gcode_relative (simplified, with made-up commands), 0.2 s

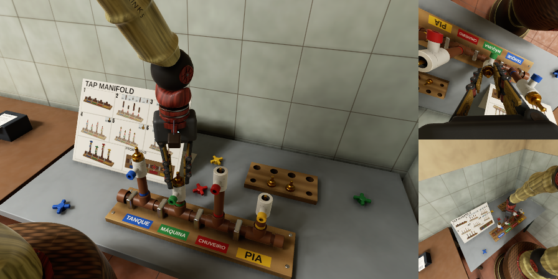R 329 -271 177, 0 1 -100, -9 100 1, 27. Base. Camera -177 -322 638, 82 -4 -57, -4 -100 2

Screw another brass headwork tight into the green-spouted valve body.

G91 G1 X-0.8 Y0.0 Z0.0 A-0.1 B0.6 C-23.5 S1.0
